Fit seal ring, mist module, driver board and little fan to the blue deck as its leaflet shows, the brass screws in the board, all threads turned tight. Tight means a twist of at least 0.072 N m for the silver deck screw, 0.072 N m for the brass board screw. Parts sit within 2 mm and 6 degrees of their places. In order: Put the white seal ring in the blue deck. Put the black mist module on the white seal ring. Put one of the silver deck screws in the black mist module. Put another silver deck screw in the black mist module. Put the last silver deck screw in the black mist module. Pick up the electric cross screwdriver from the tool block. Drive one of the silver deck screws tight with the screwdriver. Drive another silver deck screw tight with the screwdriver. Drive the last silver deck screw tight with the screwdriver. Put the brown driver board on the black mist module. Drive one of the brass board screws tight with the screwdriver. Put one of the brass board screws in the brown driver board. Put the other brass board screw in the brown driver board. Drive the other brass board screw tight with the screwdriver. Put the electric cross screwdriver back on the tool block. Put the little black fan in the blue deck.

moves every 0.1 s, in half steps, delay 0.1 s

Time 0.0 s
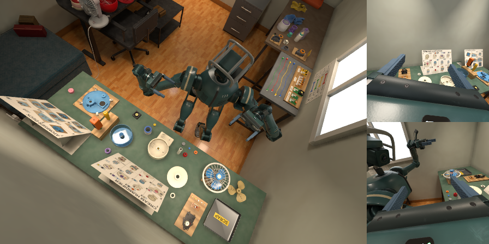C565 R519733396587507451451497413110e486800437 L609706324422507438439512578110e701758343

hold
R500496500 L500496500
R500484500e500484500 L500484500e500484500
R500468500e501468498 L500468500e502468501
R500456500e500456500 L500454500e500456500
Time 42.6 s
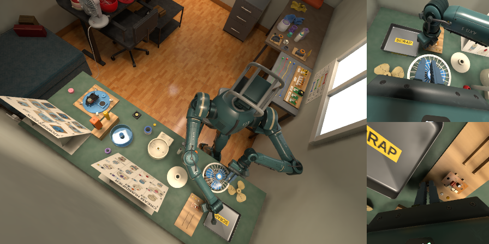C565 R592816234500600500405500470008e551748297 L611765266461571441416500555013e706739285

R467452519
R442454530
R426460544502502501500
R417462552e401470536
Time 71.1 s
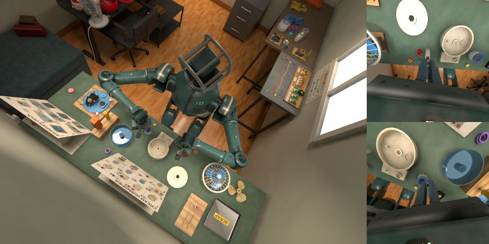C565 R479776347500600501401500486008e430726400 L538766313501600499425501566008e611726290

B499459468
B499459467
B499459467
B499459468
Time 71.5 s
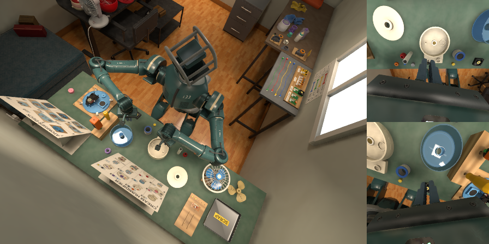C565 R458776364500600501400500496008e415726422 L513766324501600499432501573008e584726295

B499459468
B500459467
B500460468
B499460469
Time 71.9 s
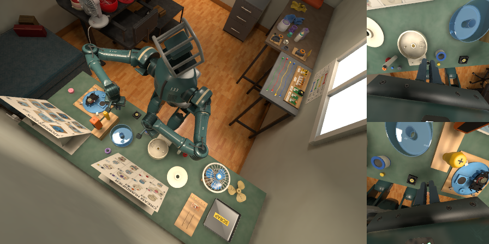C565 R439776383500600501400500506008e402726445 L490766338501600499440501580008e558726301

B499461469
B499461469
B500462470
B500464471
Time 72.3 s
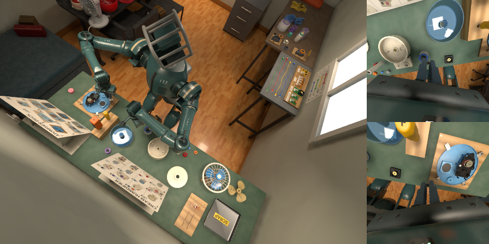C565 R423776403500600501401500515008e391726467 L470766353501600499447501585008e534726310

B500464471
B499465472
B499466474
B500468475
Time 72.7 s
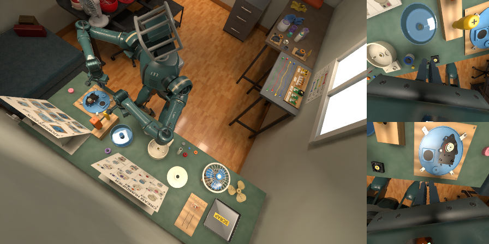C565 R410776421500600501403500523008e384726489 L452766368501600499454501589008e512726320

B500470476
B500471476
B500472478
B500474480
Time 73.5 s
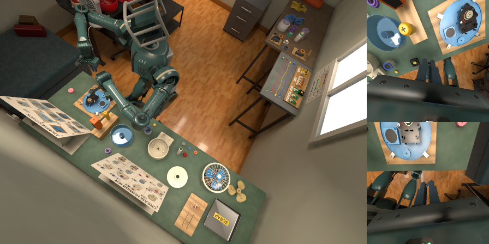C565 R393776452501600501406500535008e376726523 L428766394501600499466501594008e481726339

B500483487
B500485488
B500487490
B500489491
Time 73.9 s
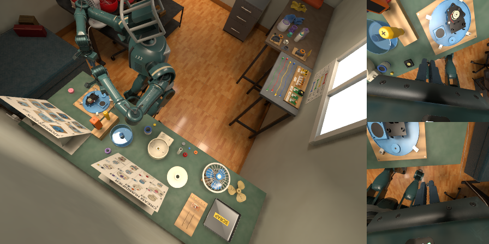C565 R389776462501600501408500539008e374726534 L422766402501600499470501595008e472726346

B500491493
B500493495
B500495497
B500498498
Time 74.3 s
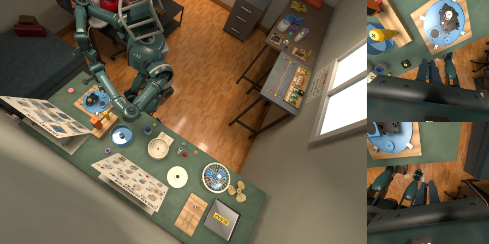C565 R387776467501600501409500540008e373726540 L419766406501600499472501596008e467726350

hold
hold
hold
hold
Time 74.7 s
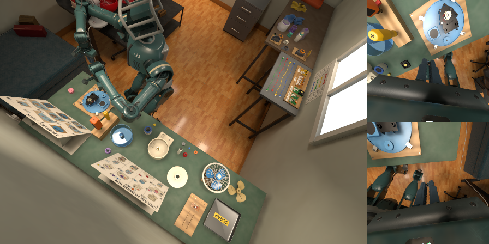C565 R387776467501600501409500541008e373726541 L419766407501600499472501596008e466726351

L478514498500498500500
L455528495500496500500
L435544494500494500500
L424552493502490501500
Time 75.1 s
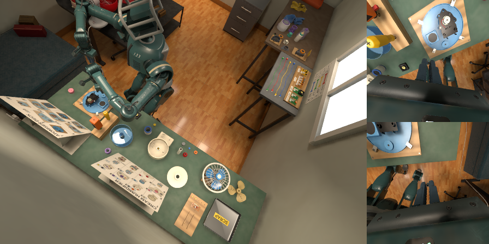C565 R387776467501600501409500541008e373726541 L412770406501600499470501595008e464727352

L417558492502488501500
L415558491500486503500
L415558491499486502500
L416558489500488503500
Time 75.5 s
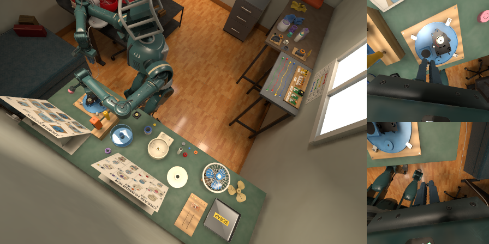C565 R387776467500600501409500541008e373726541 L395782404501600500461501592008e456733358

L420558487500490503500
L430556488500492503500
L455550492499494502500
L480542497
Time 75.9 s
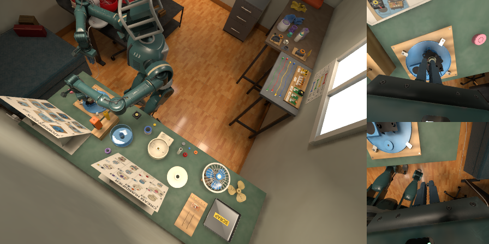C565 R387776467500600501409500541008e373726541 L380794402501600500455500589008e447738366

L493524499
L498508499500500503500
hold
L500500500
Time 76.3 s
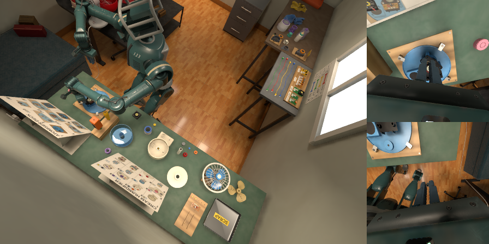C565 R387776467501600501409500541008e373726541 L378798401500600499454500589008e446741368

L500502500
L502514501
L504526501
L503528500
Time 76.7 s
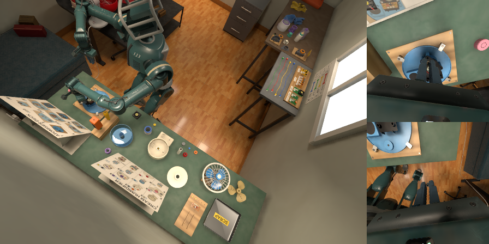C565 R387776467501600501409500541008e373726541 L378800401500600499454500589008e446741368

L501522498498500499500
L500512500
hold
hold
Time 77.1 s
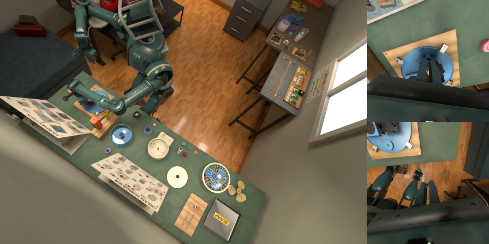C565 R387776467501600501409500541008e373726541 L379804401500600499454501589008e446744368

hold
L502504501
L502510501502500501500
L501512498
L501510498
L500506500
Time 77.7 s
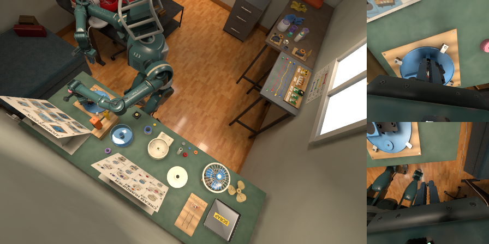C565 R387776467501600501409500541008e373726541 L379806401500600499454500589008e447744368

hold
hold
L500502500500500500505
hold
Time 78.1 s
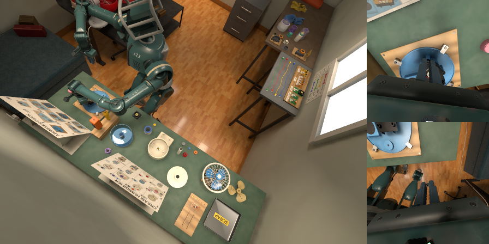C565 R387776467501600501409500541008e373726541 L379806401499600499454500589008e447745368

hold
hold
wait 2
L500478500
L501454498500498500500
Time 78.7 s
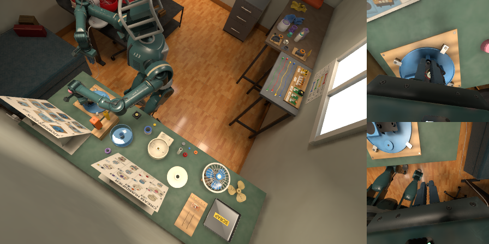C565 R387776467501600501409500541008e373726541 L379807401499600499454500589013e447745368

L506430492500494500500
R500500497 L514418483498490499500
R498506478500498500500 L524410470500484500500
R494514454500494500500 L532408457500480500540
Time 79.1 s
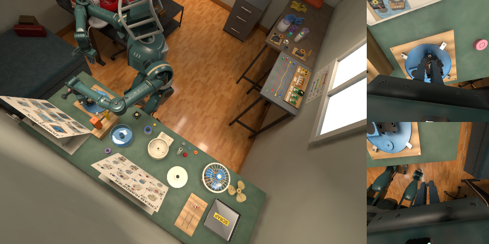C565 R387776467501600501409500541008e373726541 L380793400500600499451501587013e448738365

R493522433500490500500 L540412447501476498540
R491528418500486500500 L544416443501474498540
R492530411500480500500 L546422440501474498539
R493532407499478502500 L547424435501474498500
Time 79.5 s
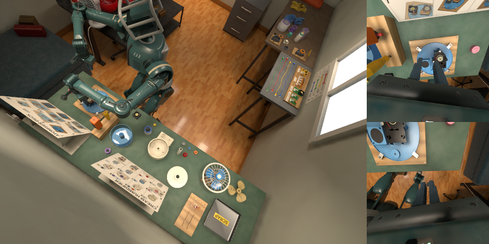C565 R385780454501600501406500534008e370728528 L388774389499600500437500577032e456730357

R493532407499478502500 L546428430498476499500
R493530407498478499500 L547436425498478499500e557460471
R489530409498478499500 L548444421501480498500e563456473
R486534409499480502500 L548454415501482498500e560468476
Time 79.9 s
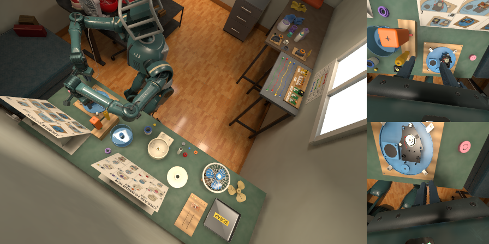C565 R384787434501600502402501519008e370731508 L399759375500600499424500565062e468722350

R482536417499484502500 L547472412500486500500
R482538429499488502500 L545492418500488500500
R485540455499492502500 L532514444
R492536481 L515530471498496499500
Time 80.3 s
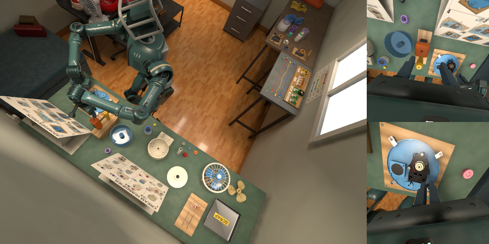C565 R381795417501600502400501506008e373735491 L409752356499600500417499556062e481719345

R495524496 L505524491
hold
hold
hold
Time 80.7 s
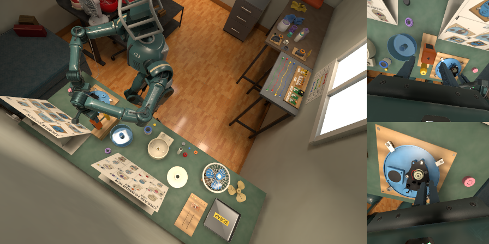C565 R380800414501600502400501505008e375738489 L411756353500600500416500554062e484721344

R501512506
R502522510499500502500
R504526508
R502520504
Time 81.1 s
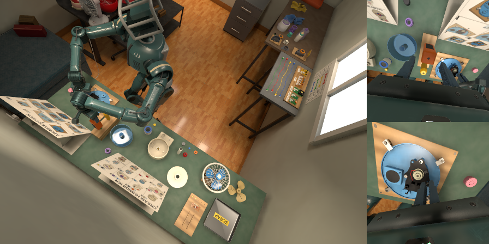C565 R381803415500600501400500505008e374739490 L411756353500600500416500554062e484721344

hold
hold
R500500500
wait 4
R501500498
hold
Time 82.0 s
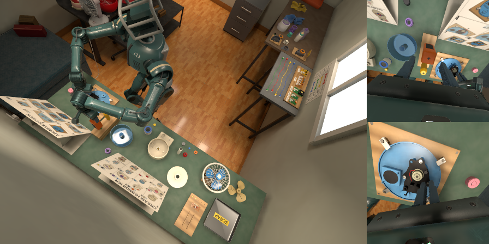C565 R381805415500600501400500505008e374740490 L411756353500600500416500554062e484721344

hold
hold
R499506502
R499512502
R499514502
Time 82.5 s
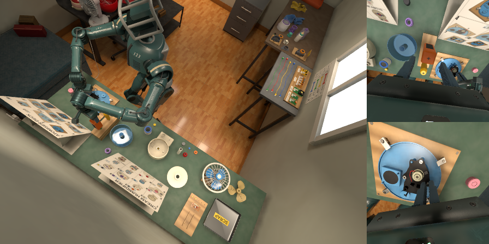C565 R381805415500600501400500505008e374740490 L411756353500600500416500554062e484721344

R500510500
R500506500
hold
hold
R500504500500500500505
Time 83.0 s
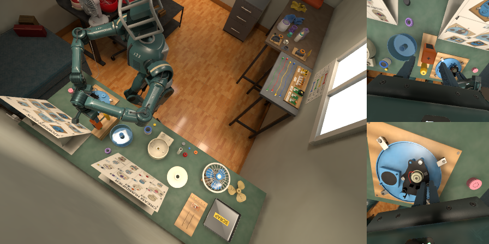C565 R381807415500600501400500505008e374741490 L411756353500600500416500554062e484721344

hold
hold
hold
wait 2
R500478500
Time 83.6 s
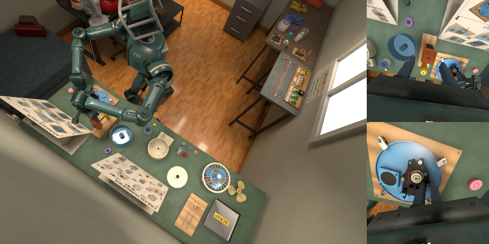C565 R381807415500600501400500505013e375742490 L411756353500600500416500554062e484721344

R496456502497500500500
R481442511492506501500
R466438524489512501540
R451438535483520502540
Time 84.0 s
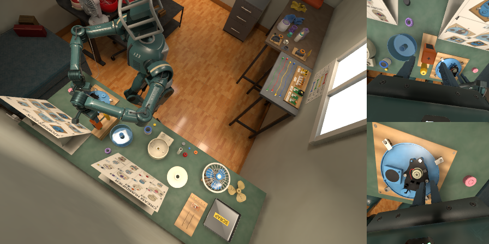C565 R380800416500600498400500506013e373738493 L411756353500600500416500554062e484721344

R445442540478524502540
R443448542476526504540
R447454540478526505540
R451456538477526507533
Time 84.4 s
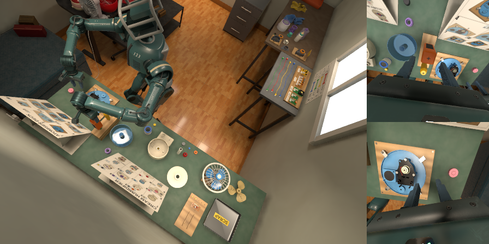C565 R368788424496599484403500522045e369734509 L411756353500600500416500554062e484721344

R454458538477526510500e500486577
R454460538477526510500e505486571
R454460538478526511500
R454460538478526511500
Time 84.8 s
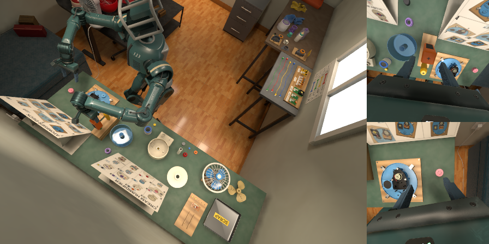C565 R358778432486594468409500541078e370731525 L411756353500600500416500554062e484721344

R456458539480526512500
R453456542480526512500
R452456544482524513500
R450454547482524516500
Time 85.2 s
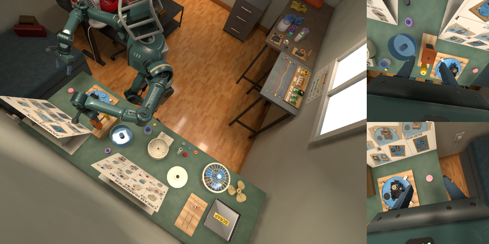C565 R348770440471586459418500558078e372730538 L411756353500600500416500554062e484721344

R447452550482526516500
R443450554483524515500
R442450556486522514500
R452460546491516511500
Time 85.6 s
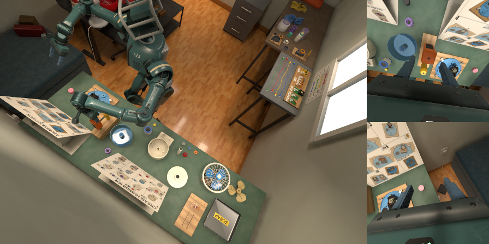C565 R337759451454576454430500572078e376730550 L411756353500600500416500554062e484721344

R466474532495510506500
R483488517497504503500
hold
hold
